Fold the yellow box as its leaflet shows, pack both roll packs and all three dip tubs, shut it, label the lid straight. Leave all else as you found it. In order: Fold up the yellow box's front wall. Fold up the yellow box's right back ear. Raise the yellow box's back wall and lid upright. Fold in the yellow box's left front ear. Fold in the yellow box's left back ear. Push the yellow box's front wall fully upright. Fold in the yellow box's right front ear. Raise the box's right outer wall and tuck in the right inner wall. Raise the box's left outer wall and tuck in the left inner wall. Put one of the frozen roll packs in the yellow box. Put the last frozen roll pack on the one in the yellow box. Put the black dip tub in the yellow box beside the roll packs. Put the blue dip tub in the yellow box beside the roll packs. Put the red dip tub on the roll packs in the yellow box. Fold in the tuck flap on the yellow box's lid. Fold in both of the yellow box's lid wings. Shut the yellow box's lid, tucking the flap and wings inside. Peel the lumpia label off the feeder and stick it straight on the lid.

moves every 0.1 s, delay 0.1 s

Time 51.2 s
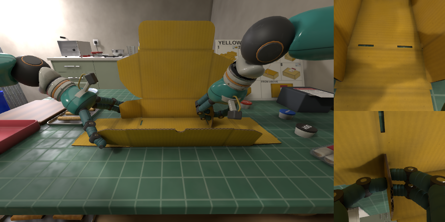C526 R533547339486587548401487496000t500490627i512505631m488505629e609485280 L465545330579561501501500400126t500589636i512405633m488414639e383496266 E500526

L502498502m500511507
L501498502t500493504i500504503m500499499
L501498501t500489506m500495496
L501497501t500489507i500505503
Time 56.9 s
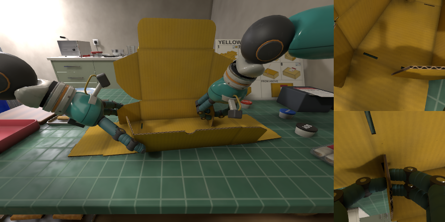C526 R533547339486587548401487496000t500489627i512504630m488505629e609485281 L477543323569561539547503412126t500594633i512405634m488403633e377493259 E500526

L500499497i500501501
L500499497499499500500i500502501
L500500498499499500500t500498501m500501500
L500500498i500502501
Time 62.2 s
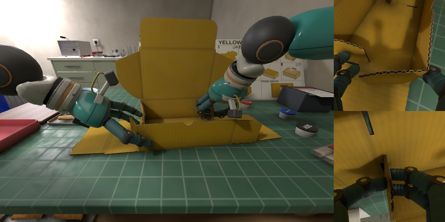C526 R533547340486587548401485497000t500490627i512505631m488505629e609485280 L487542318572563531536504407094t500553647i512440648m488444649e382495265 E500526

L514500506500505502500t500520498i500483498m500481497
L509501505500503501500t500519497i500482497
L507501505500502500500t500513497i500485496
L504501505500502500500t500510496i500490496
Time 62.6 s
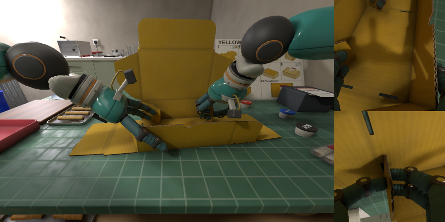C526 R533547340486587548401485497000t500490627i512505631m488505629e609485280 L493542320572564526530505405126t500576645i512426646m488425646e386495269 E500526

L503502504t500505497
Lt500501499
Lt500498500i500498499
Lt500497501i500499500
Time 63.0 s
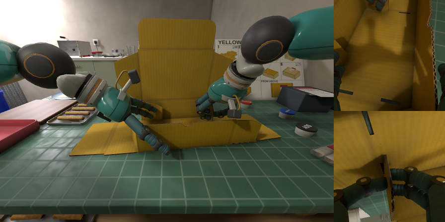C526 R533547340486587548401485497000t500490627i512505631m488505629e609485280 L494542321573564525528505404126t500580642i512420644m488424646e386495270 E500526

Lt500496502i500500501
Lt500498501i500502501m500503501
L495501500500499500500i500506502
L487500498500497499500t500495503i500510504m500507503
L479500497499494498500m500504502
L472501499499492497500t500498501i500501500m500501500e480491480
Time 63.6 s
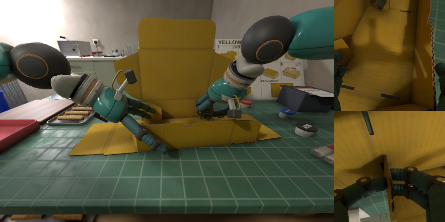C526 R533547340486587548401485497000t500490627i512505631m488505629e609485280 L490542320572564527532505405126t500577644i512427647m488428647e382494266 E500526

L476502503499493497500t500509495i500488494m500488494
L487503505t500520487i500478486m500478486
L495503507499501499500t500519487i500478486m500478486
L498503507499503500500
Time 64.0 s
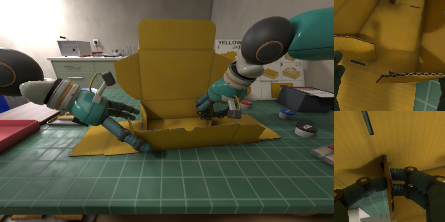C526 R533547340486587548401485497000t500490627i512505631m488505629e609486280 L481542321572561532539503408126t500587638i512416641m488416640e378492262 E500526

L499502508500503500500i500493495m500493495
L500502508500503500500
L501503507499503500500
L500503507499503500500t500499501i500501500m500501501
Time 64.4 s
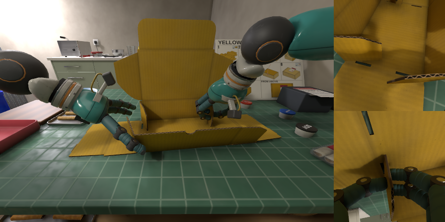C526 R533547340486587548401485497000t500490627i512505631m488505629e609486280 L481543324574561529535502406126t500596631i512406633m488405633e379492264 E500526

L500502508499503500500t500497502i500501501m500502501
L502502507500505500500t500495504i500504503m500504503
L504502506500508500500t500499501i500501500m500501500
L506501505499510499500i500500499
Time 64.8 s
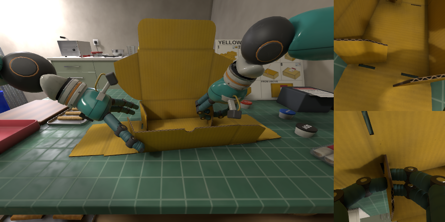C526 R533547340486587548401485497000t500490627i512505631m488505629e609486280 L481544326575562523528502404126t500594633i512407635m488408635e382493266 E500526

L507501504498510499500t500501499i500507505m500508506
L506501503499509500500i500512509m500512509
L504500502500506500500m500512509
L503501501i500503502m500514508
